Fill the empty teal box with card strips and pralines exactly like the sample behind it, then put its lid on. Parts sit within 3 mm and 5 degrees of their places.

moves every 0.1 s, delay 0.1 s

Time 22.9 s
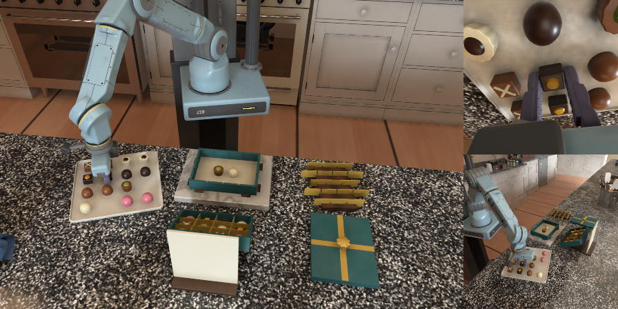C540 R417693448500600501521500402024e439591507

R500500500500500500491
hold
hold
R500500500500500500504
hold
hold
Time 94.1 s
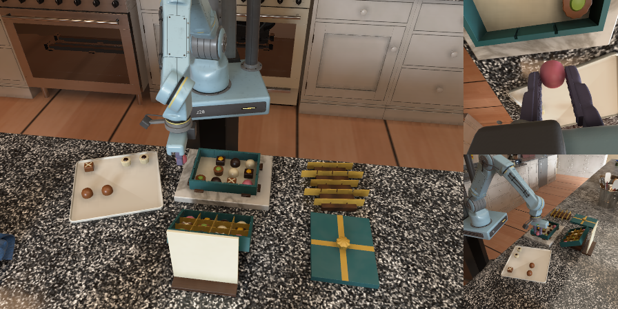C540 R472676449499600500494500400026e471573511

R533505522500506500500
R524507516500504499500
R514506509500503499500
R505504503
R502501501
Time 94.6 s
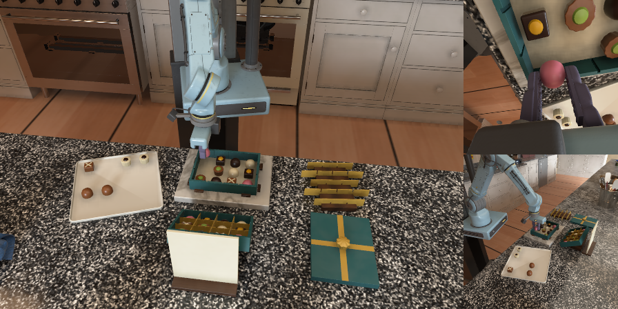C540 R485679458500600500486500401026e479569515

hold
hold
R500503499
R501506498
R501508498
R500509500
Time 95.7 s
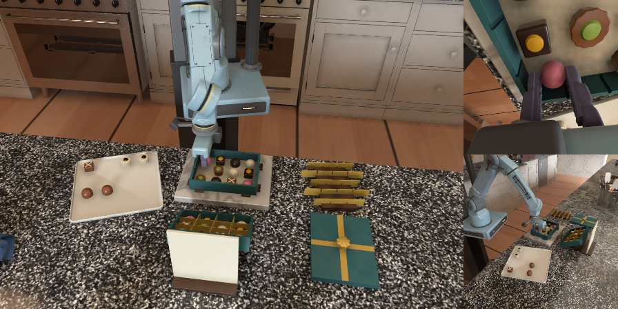C540 R486686457500600501486501401026e480573510

R500503500500500500510e501501499
R500501500500500500506
hold
hold
R500498500
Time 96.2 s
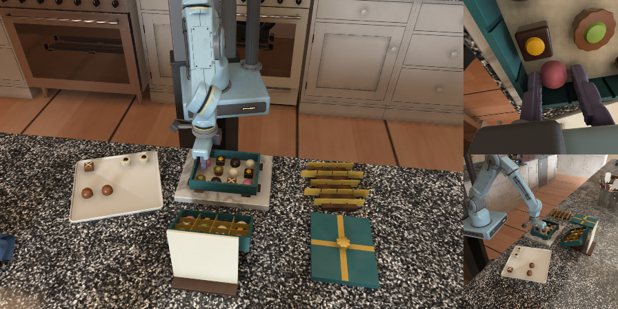C540 R486687458500600500486500401032e481574510

R500489501
R500481498
R497485480
R495495463
R496501471
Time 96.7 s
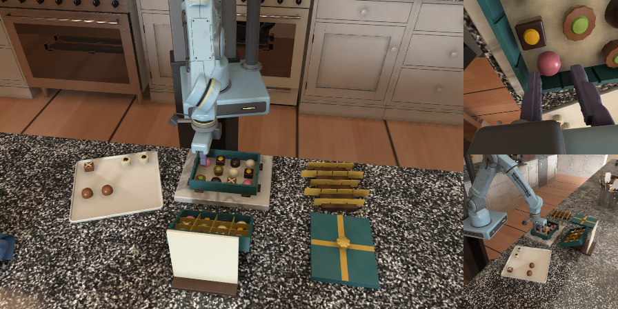C540 R485681452500600500486500401032e480575509

hold
hold
R500501500500500500482
hold
hold
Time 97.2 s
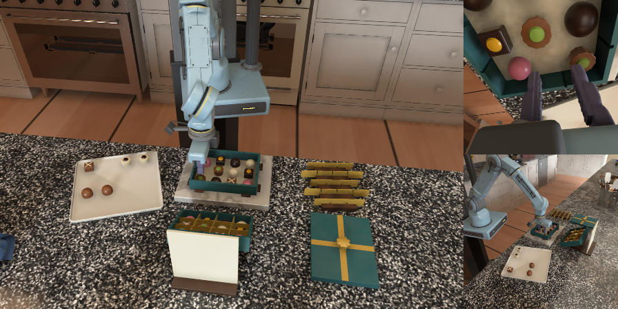C540 R484682447500600501486501401032e480576507

hold
R500501500
R500509500
R500517501
R500514504
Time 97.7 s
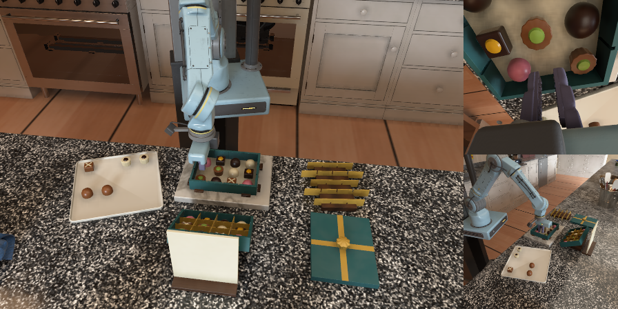C540 R484683447500600501486501401014e480577506

R501506508
R501502507
R501501503
R500500501
hold
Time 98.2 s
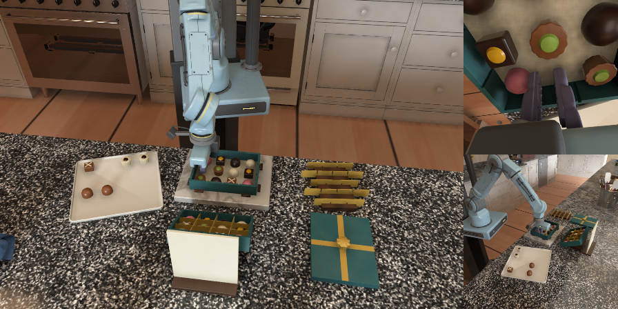C540 R485687450500600501486501401014e480577506

hold
hold
R500498500
R500495499
R500486498
R496479500
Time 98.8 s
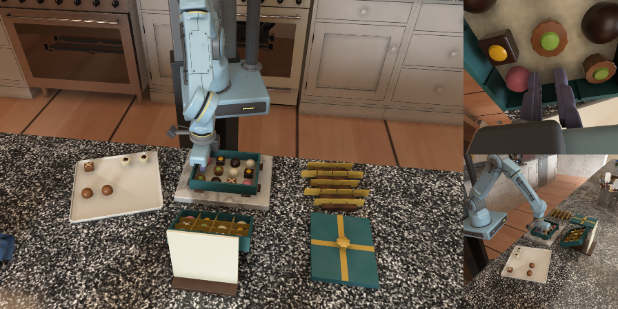C540 R485686450500600501486501401014e480577506

R478478502500497500500
R458482503500495500518
R447490504500494500500
R445496505500494500500
R445499505500494500500
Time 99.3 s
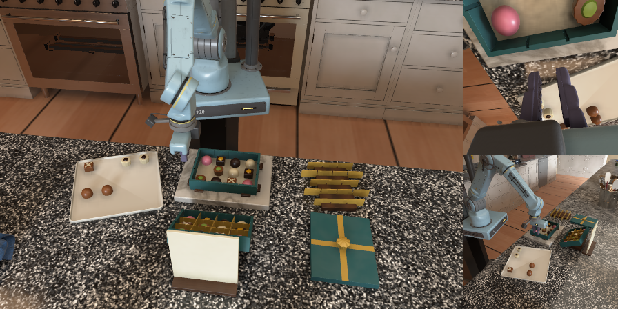C540 R469677451500600500492500400022e471572513

R444500505500494500500
R443500506500494500500
R444500505500494500500
R445500505500494501500
R444500505500494501500
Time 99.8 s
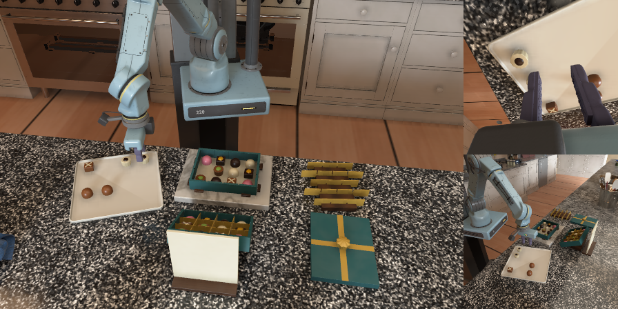C540 R436677454500600500505500400032e451575516

R444501505500494500500
R445503506500494500500
R449511505500493500500
R457519504500494500500
R472521502500496500500
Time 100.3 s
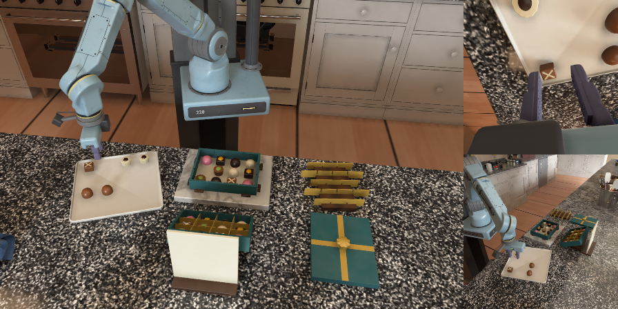C540 R409678457500600500516500401032e438581518

R486516501500497501500
R495509501
hold
hold
hold
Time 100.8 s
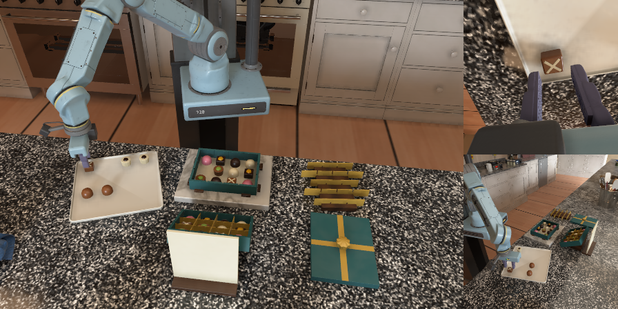C540 R401686458500600500521500402032e432587516

R500507499
R500513499
R500515499
R501513500
R501509500
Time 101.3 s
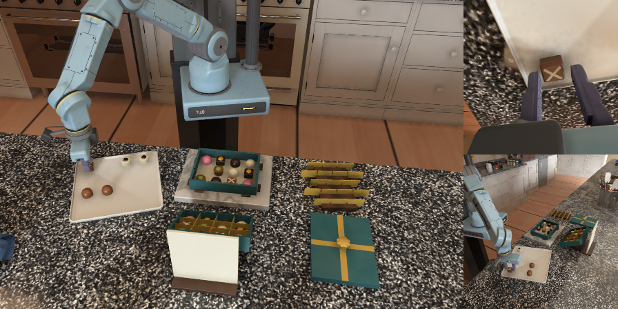C540 R401690458500600500520500402032e431589515

R500505499
hold
hold
R500500500500499499487
hold
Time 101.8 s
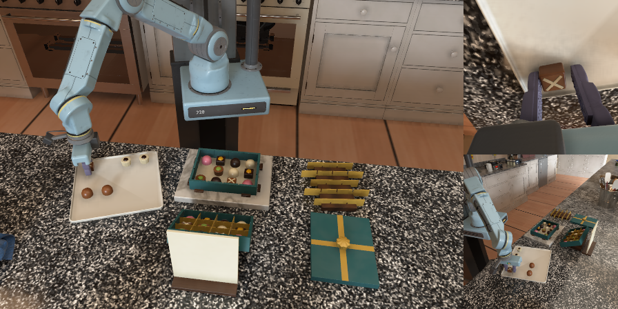C540 R401693457500600500520500402032e431590514

R500500500500500500500
hold
R500500500500500500492
hold
hold
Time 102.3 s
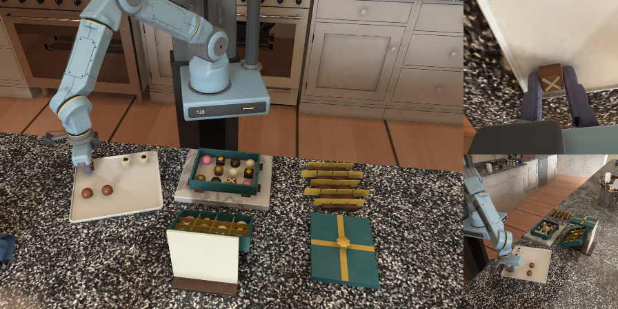C540 R401693457500600500521500402023e430590514

R500500500500500500504
hold
hold
hold
hold
R500489500
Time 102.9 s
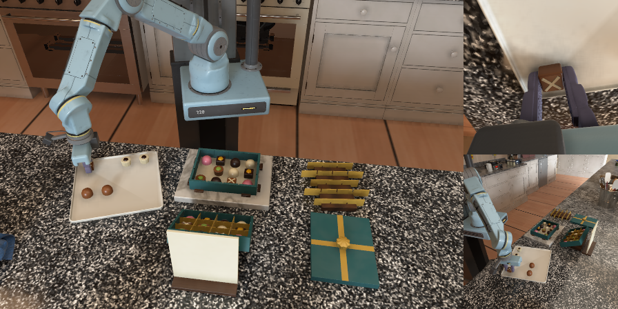C540 R401693457500600500521500402023e430590514

R503476500500501500500
R515466499500503500500
R530464497500505500500e528474506
R544473496500506500500
R552484495500507500500
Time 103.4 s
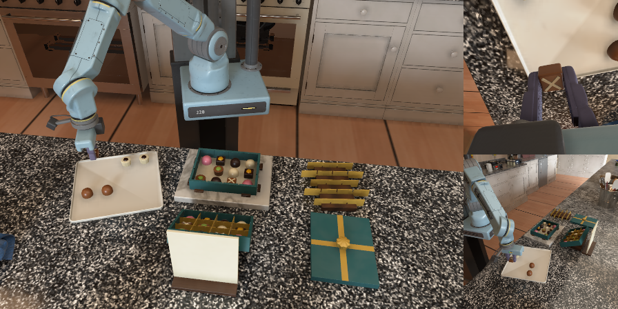C540 R410678457500600500516500401023e437582517

R554494495501507500500
R555498494501506500500
R556500494500506500500
R557500495500506500500
R556500495500506500500
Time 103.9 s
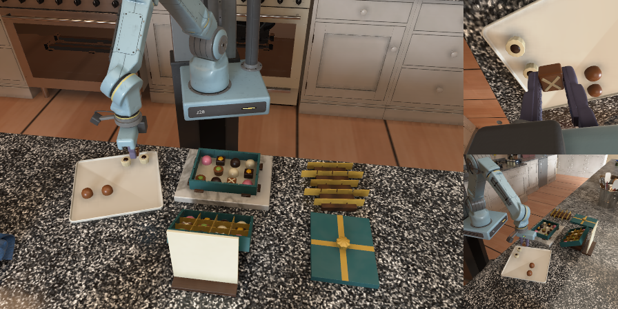C540 R440676453500600501503501400023e454574516

R556500495500506500500
R556500495500506500500
R555500495500506500500
R554503495500506499500
R549505495500506499500
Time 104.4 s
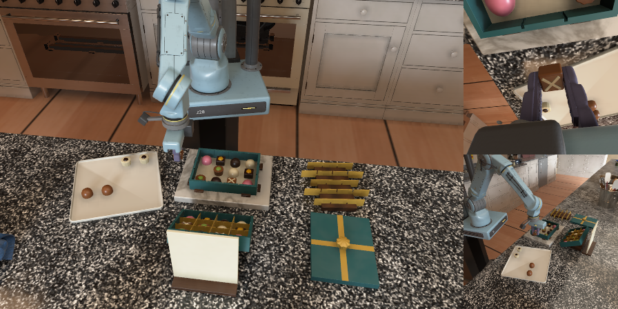C540 R471676450499600501492501400023e470572513

R535507497500504500500
R521507498500502500500
R510504499
hold
hold
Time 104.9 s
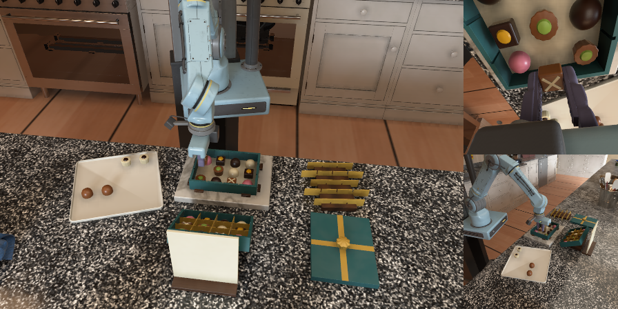C540 R484679449500600501486501401023e479574510

hold
R500508500
R499515500
R499516500
R500514500
R500511500
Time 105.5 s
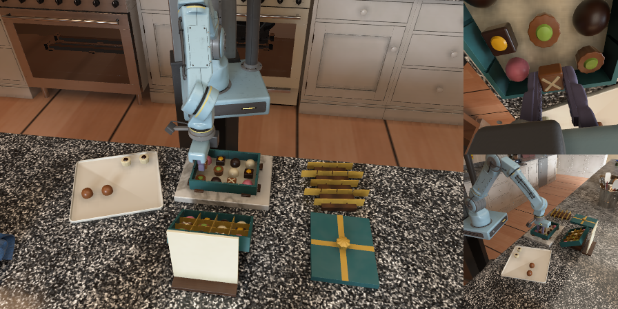C540 R484684449500600501486501401023e479576507

R500508499
R500504500
R500503500500500500510
R500502500500500500505
hold
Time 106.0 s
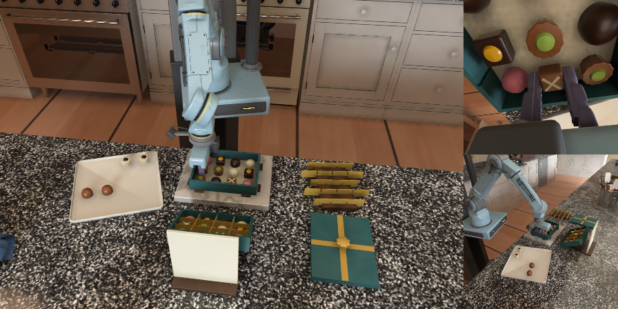C540 R484687449500600501486501401024e479578505

hold
hold
hold
R500498501
R500494501
R500486501
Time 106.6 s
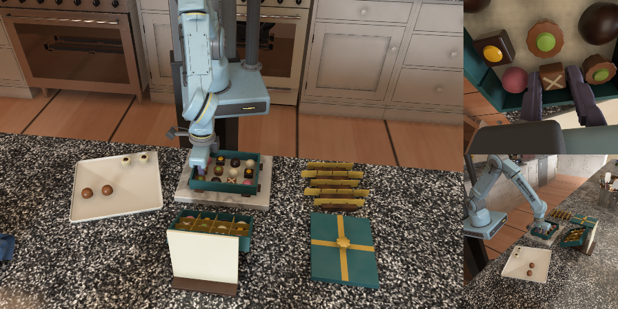C540 R484686449500600501486501401028e479577506

R500479497500500500472
R498477480
R496482463
R496495465
R497504477
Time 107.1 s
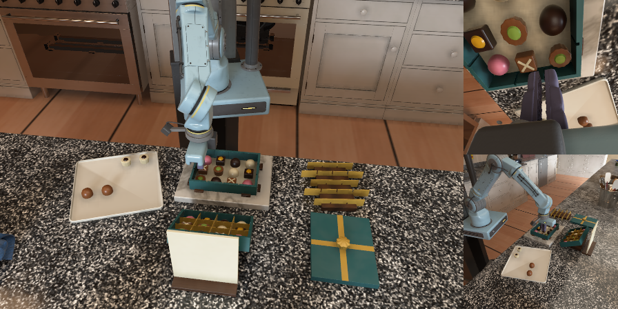C540 R483678437500600501486501401000e478579504

R499505490
R499503497
hold
R500500500
R500501500
R500505500
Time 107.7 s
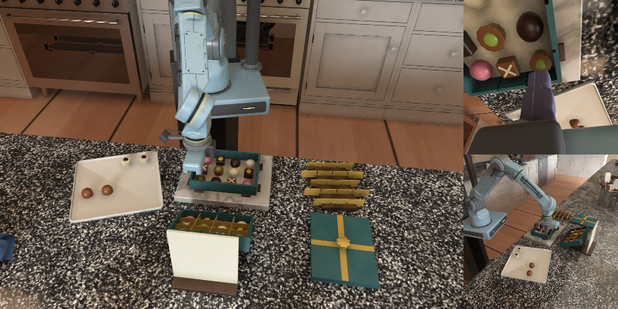C540 R482679435500600501486501401000e478582501

R500510500
R500510500
R501507500
R500504500
R500503500
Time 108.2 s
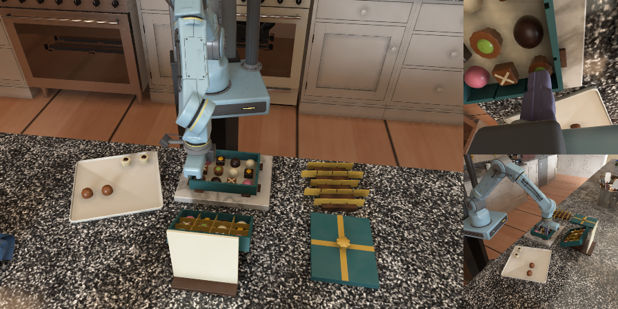C540 R483683435500600501486501401000e478583500

R500501501
hold
R500501502
R500501502
R500499502
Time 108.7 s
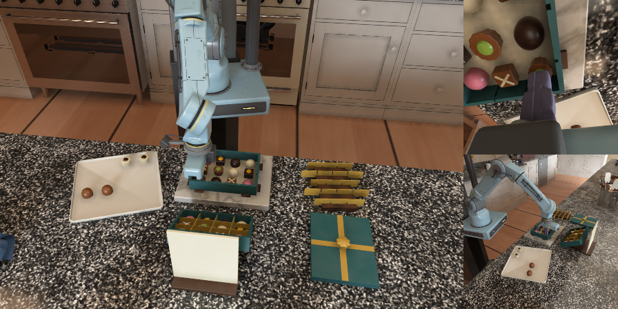C540 R483683435500600501486501401000e478583500

R501497501
R500492500
R500489499
R500492500
hold
